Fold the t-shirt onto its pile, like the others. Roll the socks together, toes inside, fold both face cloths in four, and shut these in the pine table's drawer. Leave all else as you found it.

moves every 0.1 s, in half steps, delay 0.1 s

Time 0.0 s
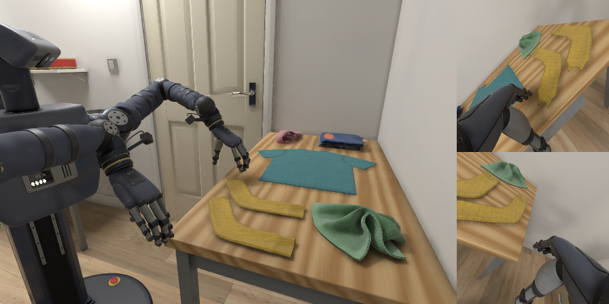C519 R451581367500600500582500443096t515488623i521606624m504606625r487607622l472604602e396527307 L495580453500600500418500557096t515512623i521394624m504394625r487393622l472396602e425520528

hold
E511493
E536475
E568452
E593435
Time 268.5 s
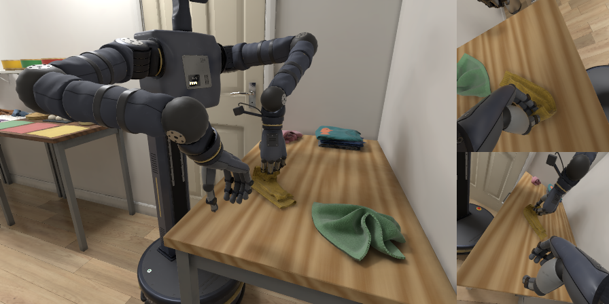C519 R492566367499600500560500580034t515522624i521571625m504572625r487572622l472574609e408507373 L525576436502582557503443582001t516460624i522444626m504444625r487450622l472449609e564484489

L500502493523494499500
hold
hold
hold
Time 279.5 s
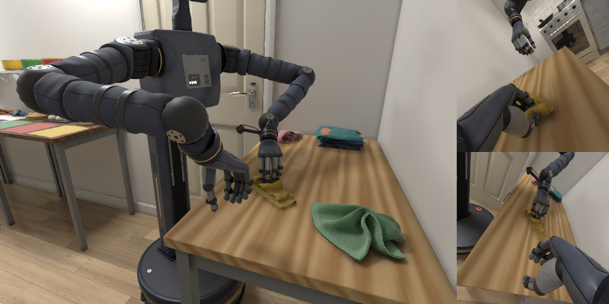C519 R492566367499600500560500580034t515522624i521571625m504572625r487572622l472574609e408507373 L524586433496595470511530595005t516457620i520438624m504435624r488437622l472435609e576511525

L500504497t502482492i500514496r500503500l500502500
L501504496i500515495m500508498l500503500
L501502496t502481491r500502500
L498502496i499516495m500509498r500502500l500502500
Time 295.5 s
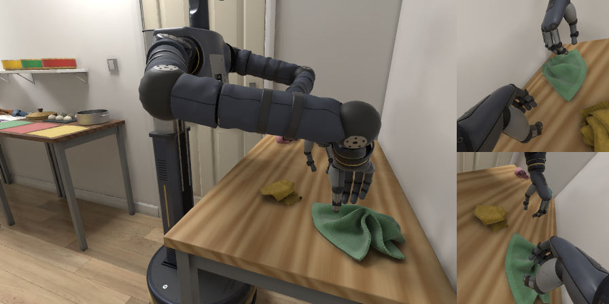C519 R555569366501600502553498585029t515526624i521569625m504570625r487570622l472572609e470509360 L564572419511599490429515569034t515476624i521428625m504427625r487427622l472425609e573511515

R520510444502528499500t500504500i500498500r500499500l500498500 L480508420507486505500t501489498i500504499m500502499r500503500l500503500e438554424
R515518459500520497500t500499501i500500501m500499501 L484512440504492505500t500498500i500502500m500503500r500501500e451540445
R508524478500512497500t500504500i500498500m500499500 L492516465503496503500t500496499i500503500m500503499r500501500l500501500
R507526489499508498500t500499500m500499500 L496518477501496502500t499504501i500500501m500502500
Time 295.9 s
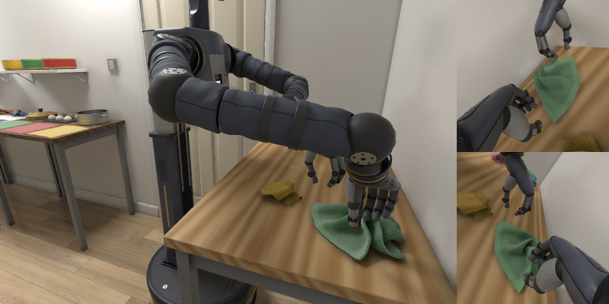C519 R560571354502600503568496573026t515527624i521568625m504569625r487569622l472571609e473510361 L559574403506600495422508562025t516471623i521432625m504429625r487431622l472428609e561520499

R506528492500508500500m500499500r500499500 L495520478t500498500i500501500r500501500l500502500
R505528488502510499500 L493520477501498502500t500492499i500503499m500502500r500501500
R504526486502508499500 L495518478501496502500t500499500i500502500m500500501
R501516492500504500500 L497510487t500495499i500504499m500502500
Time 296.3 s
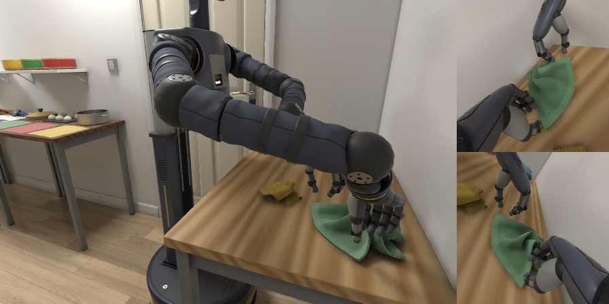C519 R561577352503600504573495569026t515527624i521567625m504568625r487568622l472570609e475513362 L558578398505600497421506561023t515470624i521433625m504431625r487432622l472430609e556521493

R502504499 L499502496t500506501i500498501m500501500
Lm500501500
hold
hold
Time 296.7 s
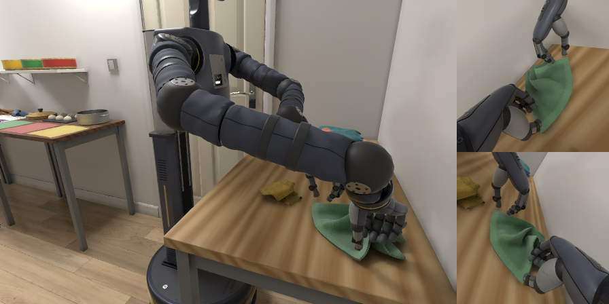C519 R562580351503600504574495567026t515526624i521567625m504568626r487568622l472570609e476514362 L558580396504600497420505560023t515471624i521433625m504433625r487432622l472430609e554522491

hold
hold
hold
hold
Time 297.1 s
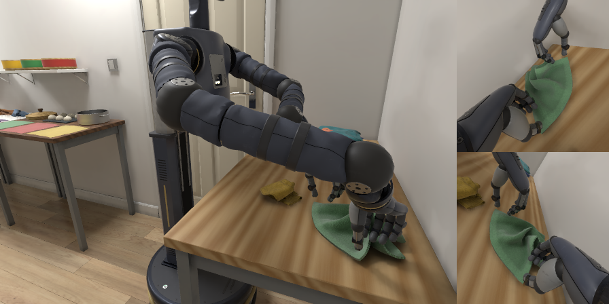C519 R562580351503600504574495567026t515526624i521567625m504568626r487568622l472570609e476514362 L558580396504600497420505560026t515473624i521432626m504433625r487432622l472430609e554522491

hold
hold
hold
hold
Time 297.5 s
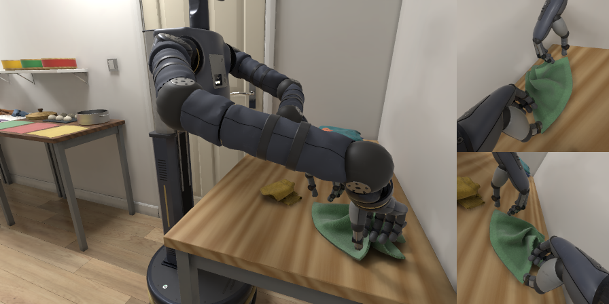C519 R562580351503600504574495567026t515526624i521567625m504568626r487568622l472570609e476514362 L558580396504600497420505560026t515473624i521432626m504433625r487432622l472430609e554522491

R497508503500502500500 L500508500
R495516504500504500500 L500516500501500502500e491516502
R495520504498504501500 L500520500e488522502
R497520503497504500500 L500518500501500502500e488520502
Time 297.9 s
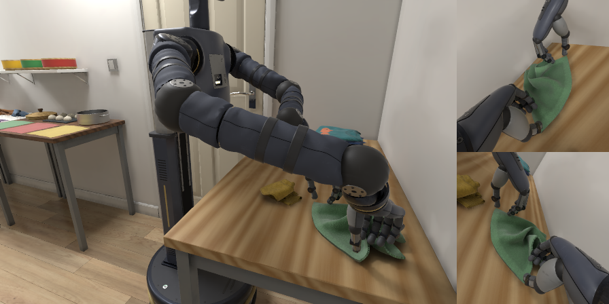C519 R561582351503600503575495566026t515526624i521567625m504568626r487568622l472570609e475515362 L558582396504600497420504560026t515473624i521432626m504433625r487432622l472430609e553523491

R497518505 L500518500
R497516505498502501500 L500518500
R498510504 L500512500
R498504501500502500500
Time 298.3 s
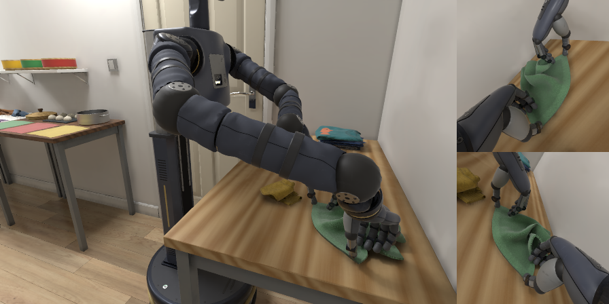C519 R560586352503600502576497564026t515526624i521567625m504568626r487568622l472570609e474516363 L558586396503600498420504560026t515473624i521432626m504433625r487432622l472430609e551527491

hold
hold
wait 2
R500502500 L500502500
R500504500i500501501 L500504500
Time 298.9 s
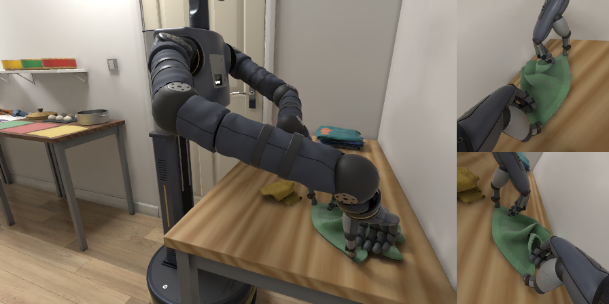C519 R560586352503600502577496564026t515526624i521567625m504568626r487568622l472570609e473516363 L558586396503600498420504560026t515473624i521432626m504433625r487432622l472430609e551527491

R501506502 L500508500
Rm500500499 L500508500
L501510502501500502500
R500506500
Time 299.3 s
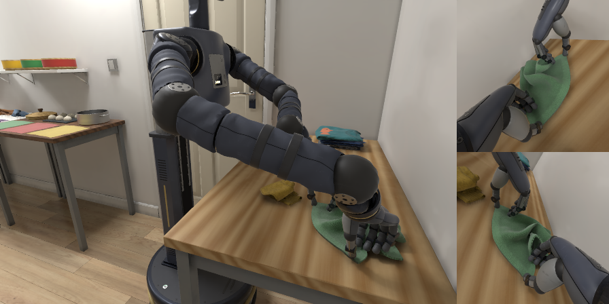C519 R560586352503600502577496564026t515526624i521567626m504567625r487568622l472570609e474517363 L558587396503600498420504560026t515473624i521432626m504433625r487432622l472430609e551527491

L500508500t500501501
R502506499i501501500m500500501 Li500501500
hold
R501506502 L501508502
Li500500499
R500506500i500502500 Li500500499
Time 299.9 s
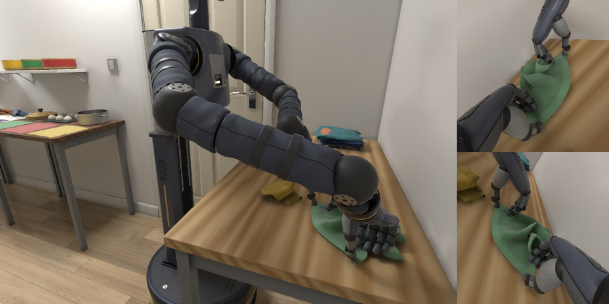C519 R560586352504600502577496564025t515526624i521566625m504567625r487568622l472570609e474517363 L558586396503600498420503560025t515473625i521433626m504433625r487432622l472430609e551527491

Ri500501500r500498500l500497500 Lt500499500i500501500r500504500l500503500
R501506502t500505499i499497500m500499500r500494500l500493500 L503508500i500499500r500503500l500504500
Rt501513497i499493499m500497499 L503508500500500500500t501493498i500502499m500502499r500505500l500505500
R504506502t502522493i499488497m500494498 L504508499t501484496i500507499m500504499
R504506502t503528489i500485495m500491497r500497500l501498500 Lt502476492i500511497m500507498r500503500
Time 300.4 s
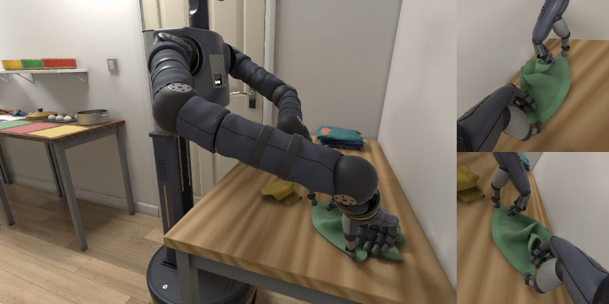C519 R560586352504600502577496564020t515531623i521564625m504566625r487563622l472565609e474517363 L558586396502600498420503560024t515472624i521433625m504433625r487435622l472434609e551527491

Ri500487495l501498500 L504506499t503473489i499514496m500508498
R501504502i500489496m500494498r500497500l500497500 L502506499t503479491i499513496m500507498r500502500l501502500
R503506503t501512495m500496499r500497500l500497500 L502506499m500506498r500502500l501503500
Rt502511495i499489496m501495499r500497500l500497500 Lt503482491i500513496r500503500
